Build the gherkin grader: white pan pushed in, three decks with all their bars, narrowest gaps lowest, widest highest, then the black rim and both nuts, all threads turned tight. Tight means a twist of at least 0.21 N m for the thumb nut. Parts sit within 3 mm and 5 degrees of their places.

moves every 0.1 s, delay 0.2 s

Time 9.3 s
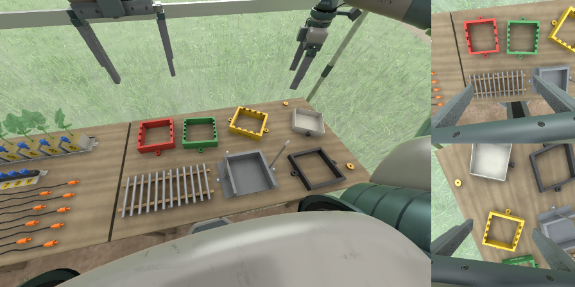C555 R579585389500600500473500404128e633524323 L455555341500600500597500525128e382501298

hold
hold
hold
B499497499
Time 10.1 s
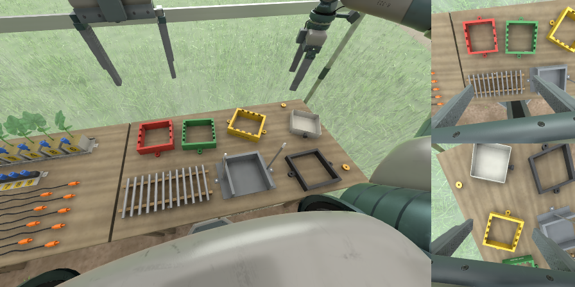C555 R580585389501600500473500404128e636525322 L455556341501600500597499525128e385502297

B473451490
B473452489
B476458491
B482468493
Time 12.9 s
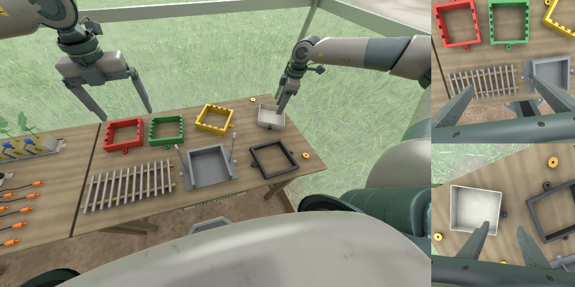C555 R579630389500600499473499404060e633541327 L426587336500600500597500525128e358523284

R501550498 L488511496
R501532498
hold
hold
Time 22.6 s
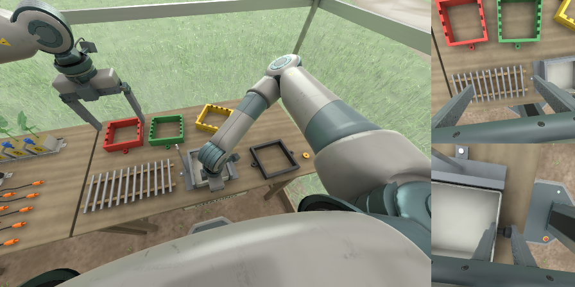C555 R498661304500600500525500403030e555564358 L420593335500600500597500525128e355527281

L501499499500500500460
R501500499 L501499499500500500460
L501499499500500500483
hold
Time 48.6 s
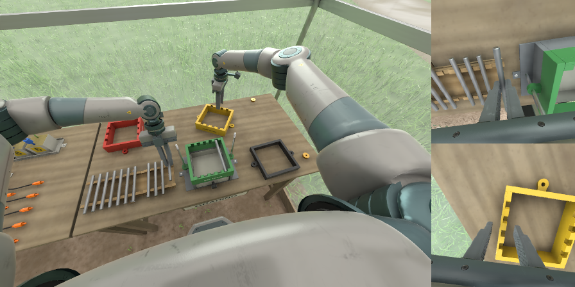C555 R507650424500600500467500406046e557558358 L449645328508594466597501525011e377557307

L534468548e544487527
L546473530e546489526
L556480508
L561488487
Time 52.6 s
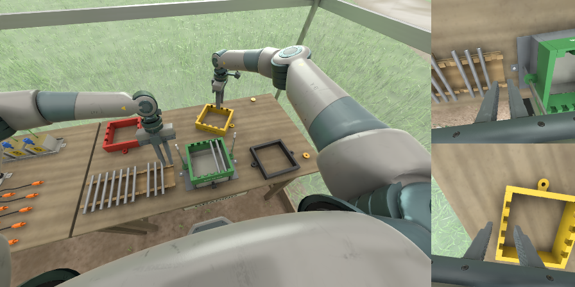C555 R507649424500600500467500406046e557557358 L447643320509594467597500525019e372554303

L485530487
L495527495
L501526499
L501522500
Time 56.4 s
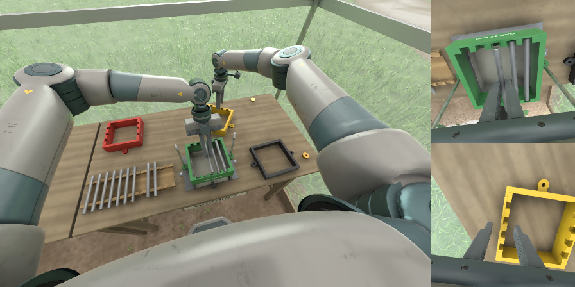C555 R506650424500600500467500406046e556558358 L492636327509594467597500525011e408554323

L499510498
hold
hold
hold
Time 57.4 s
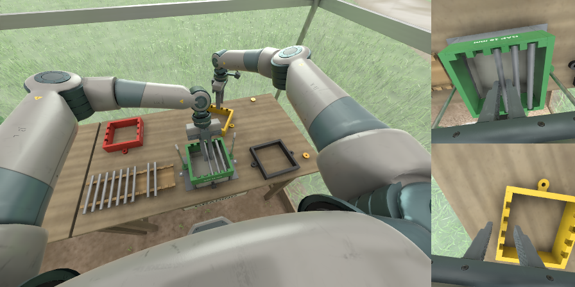C555 R506649424500600500467500406046e557557358 L492641327509594467597500525021e408557323

L499490498
L499475499
L489465501
L472467503e475478492
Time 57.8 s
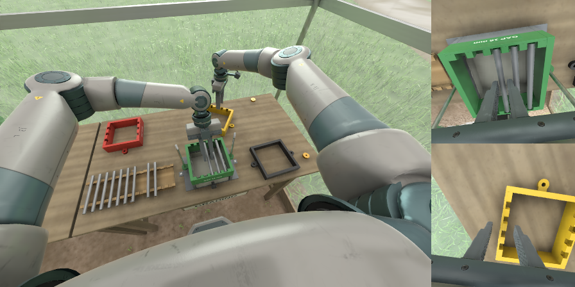C555 R506650424500600500467500406046e557557358 L492640327509594467597500525019e408555323

L453477505
L441487506
L435496503
L434503498
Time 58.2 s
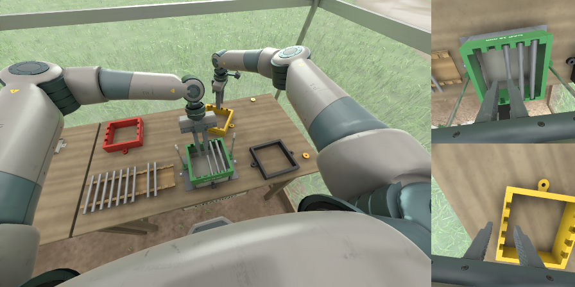C555 R506650424500600500467500406046e556558358 L485631328509594467597500525019e401550321

L435511492e450504471
L438518485e452506469
L441524479
L445528473
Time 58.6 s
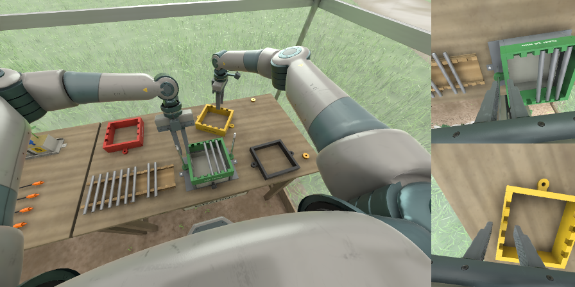C555 R507650424500600500467500406046e557558358 L463632328509594467597499525019e381550310

L449532470
L451534468
L454535469
L458534470e470515467
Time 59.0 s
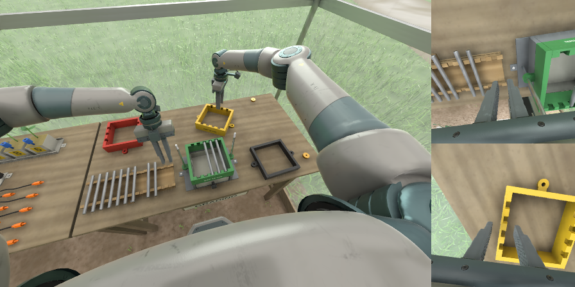C555 R507649424500600500467500406046e557557358 L445641320509594467597500525019e367555299

L468532477
L483528487
L494526495
L500526499
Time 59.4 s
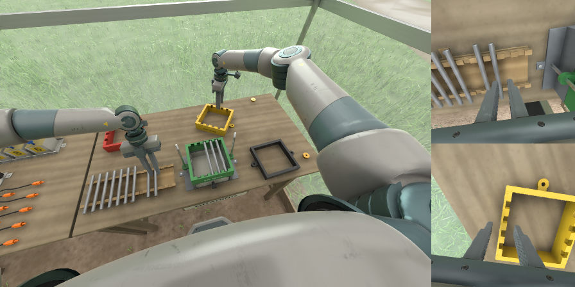C555 R507649424500600500467500406046e557557358 L433651312509594467597500525019e360558291

L501522500
hold
hold
L501501499
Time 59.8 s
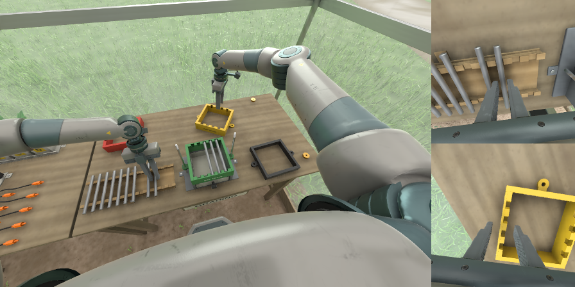C555 R507649424500600500467500406046e557558358 L431660311509594467597500525019e360564290

L501500499
hold
hold
hold
L500499499500500500481
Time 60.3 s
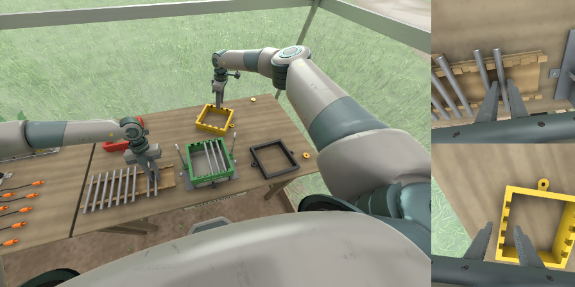C555 R507649424500600500467500406046e557558358 L432661311509594467597500525019e360564291

hold
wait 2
L501496499
L501483499
L502469502
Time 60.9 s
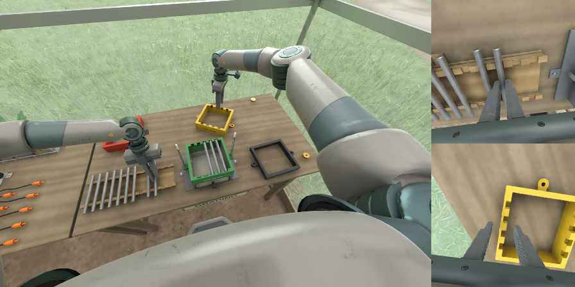C555 R507649424500600500467500406046e557557358 L431661311509594467597500525011e360564290

L511461515
L521461530
L530465544e531482535
L534469552e539484540
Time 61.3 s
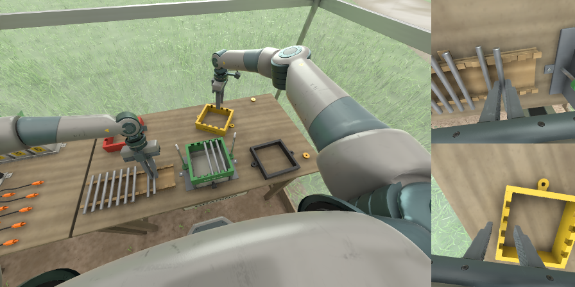C555 R507649424500600500467500406046e557558358 L432654313509594467597500525011e360561291

L537472555
L538473556
L539473555
L541473552
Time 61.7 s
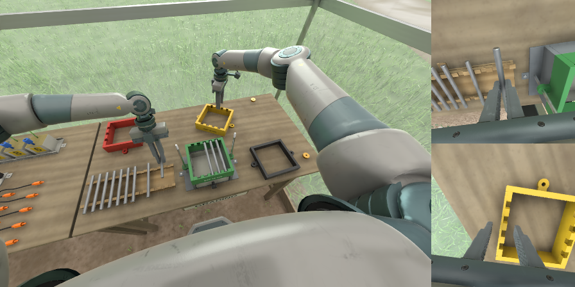C555 R507650424500600500467500406046e557558358 L443643330508594466597500525011e374555305

L547474541
L554476526e550489529
L557481499e539491521
L556487476e528493514
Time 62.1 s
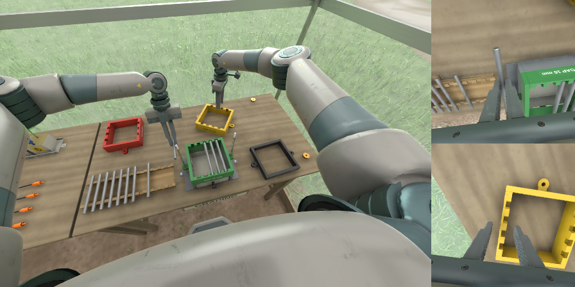C555 R507650424500600500467500406046e557557358 L457635346509594466597500525011e390552316

L551493456e518498509
L546497448e514500507
L542502445e515503507
L538507449
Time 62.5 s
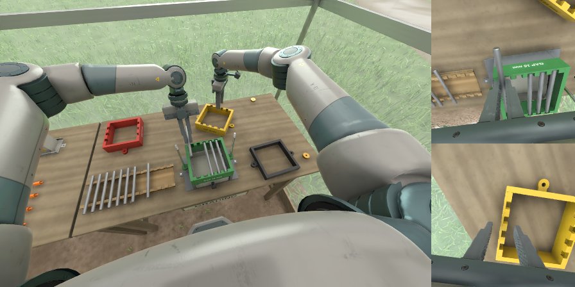C555 R506650424500600500467500406046e557558358 L474631339508594467597500525011e397549319

L525513465
L511517483
L502522495
L498524499
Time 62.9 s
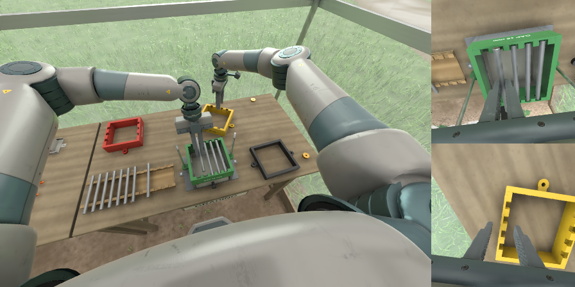C555 R506650424500600500467500406046e556558358 L485634325508594467597500525011e401551321

L499518499
L500509499501500500500
L500503499
hold
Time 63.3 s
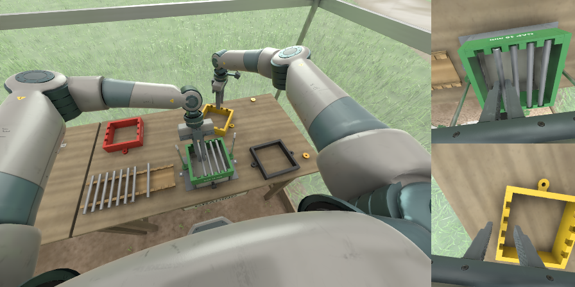C555 R506650424500600500467500406046e557558358 L485640325509594466597500525011e402555321

hold
hold
L499499499500500500510
L499499499500500500508
hold
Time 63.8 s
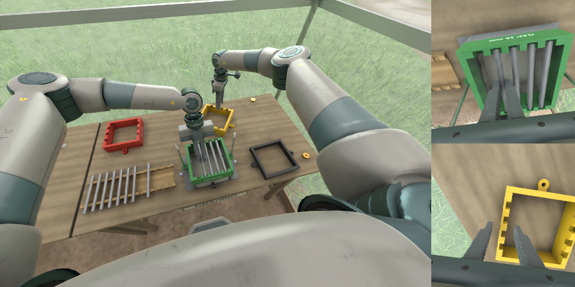C555 R506650424500600500467500406046e557558358 L485641325509594467597500525011e402556321

hold
L500490499
L500475499
L491465503
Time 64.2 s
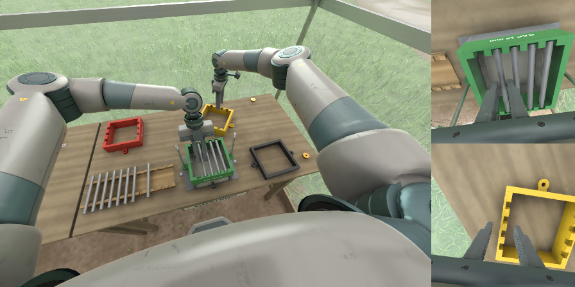C555 R506650424500600500467500406046e557558358 L485641325509594467597500525019e402556321

Re494505500 L474467509e480478492
L456477512
L443490511
L437501504
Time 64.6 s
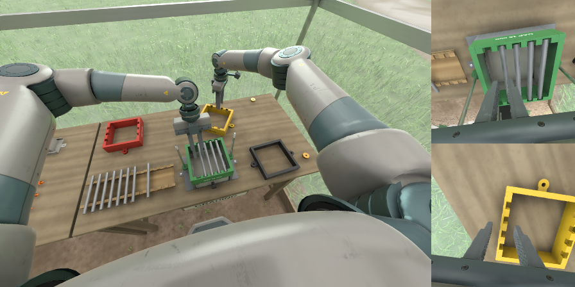C555 R506650424500600500467500406046e556558358 L479631328509594467597500525019e396549319

L436511494
L438518485e454509470
L440523477e454509467
L443526474
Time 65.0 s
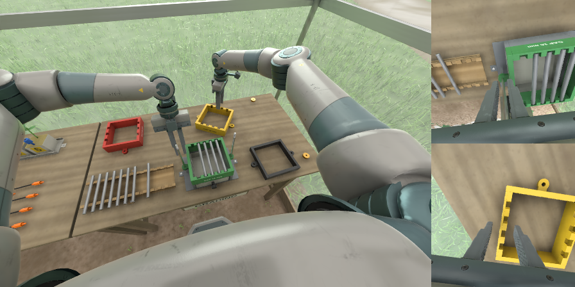C555 R507650424500600500467500406046e557558358 L459633327509594467597500525019e381550310

L444527471
L445528470
L446528469
L448529471
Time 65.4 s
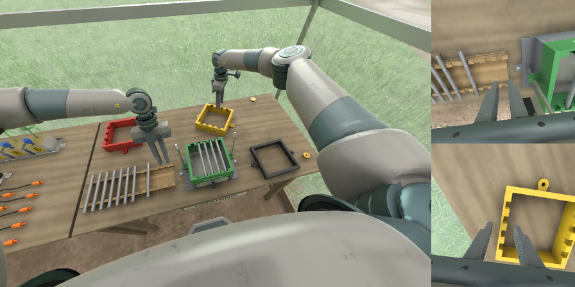C555 R507649424500600500467500406046e557557358 L443640321509594467597500525019e370552301

L452529473e470511463
L463528479
L480525488
L493525495
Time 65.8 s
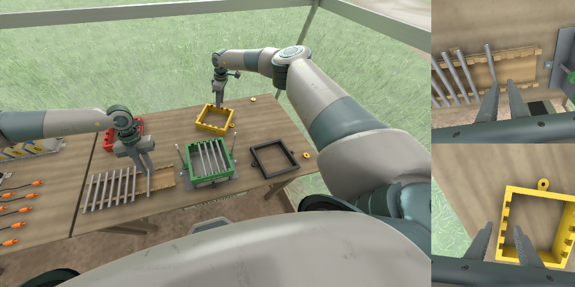C555 R507649424500600500467500406046e557558358 L427650312509594467597499525019e357557288

L500525499
L501522500
hold
hold
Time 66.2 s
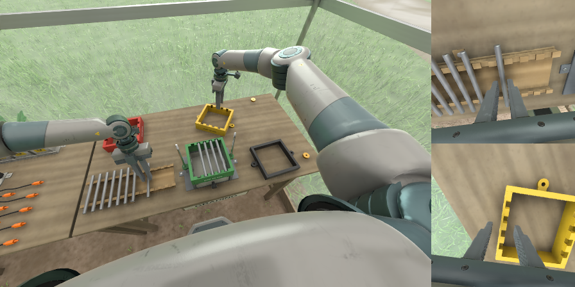C555 R507649424500600500467500406046e557558358 L424658310509594467597500525019e355561285

L501501499
hold
hold
hold
hold
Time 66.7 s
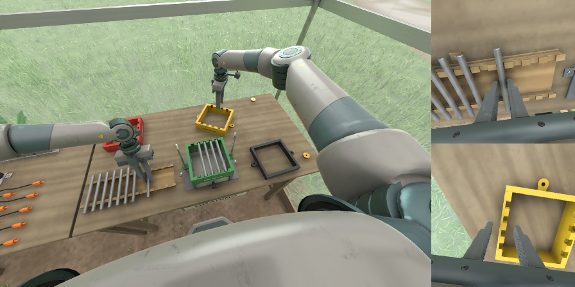C555 R507649424500600500467500406046e557558358 L424661310509594467597500525019e356563285

L502499499
hold
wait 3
R501499499500500500492 L500500499500500500481
hold
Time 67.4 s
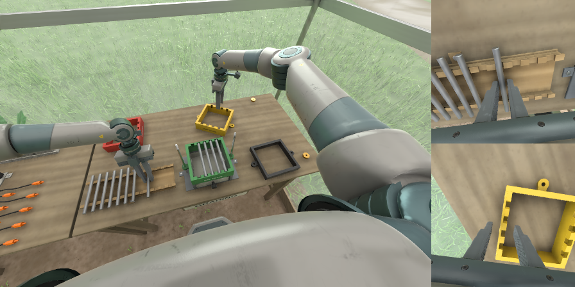C555 R507649424500600500467500406046e557558358 L424661310509594467597500525019e356563285

hold
hold
R500504498 L500491499
R501514498 L500476499
R501523498 L508464508
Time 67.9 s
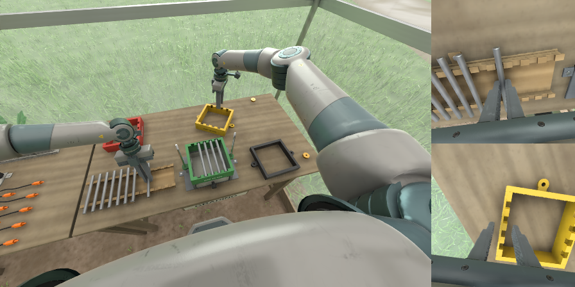C555 R507649424500600500467500406038e557558358 L424661310509594467597500525011e356563285

R502529498 L521460523
R502529498 L534464537e530484538
R502527499501501500500 L543469547e539485546
R502521499 L547473552
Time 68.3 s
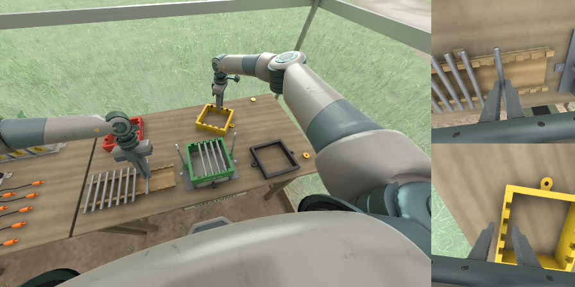C555 R507657424500600500467500406038e555563358 L427651314509594467597500525011e359558290

R501512498 L548475553
L548475553
L549475553
L551475551
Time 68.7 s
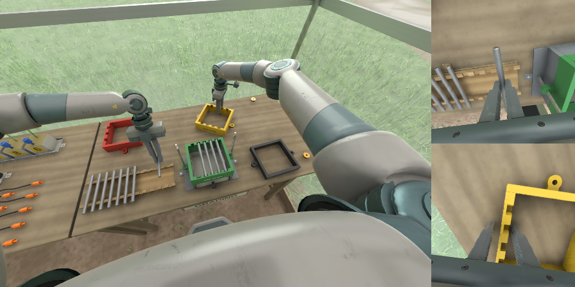C555 R507663423500600500466500406038e554566357 L441642330508594466597500525011e373554304

L554475546e559491537
L556477528
L556480500
L550486470
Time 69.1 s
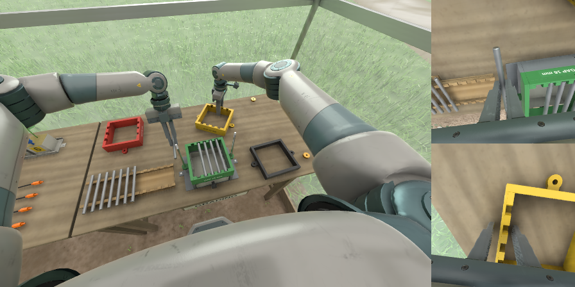C555 R507663423500600500466500406038e554566357 L458635347509594466597500525011e391551316

L541491447
L532497436e498497499
L526503433e498501499
L519510446e499505500
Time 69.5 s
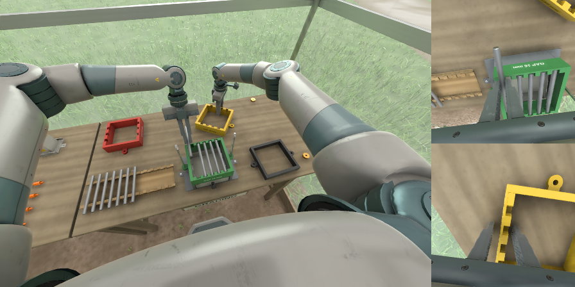C555 R507664423500600500466500406038e553567357 L472631341508594467597500525011e395549318

R500499499 L510516469
L503520488
L500523498
L499521499
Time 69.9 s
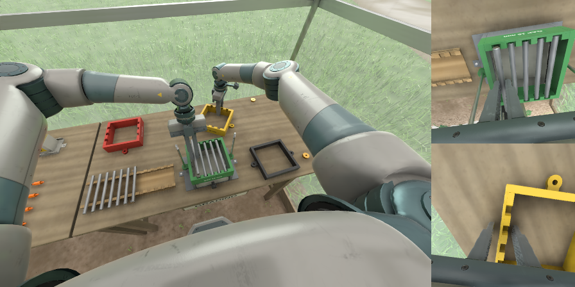C555 R507664424500600500466500406038e553567357 L479634323508594467597500525011e395551319

L499514499
L499506499501500500500
L500502499
hold
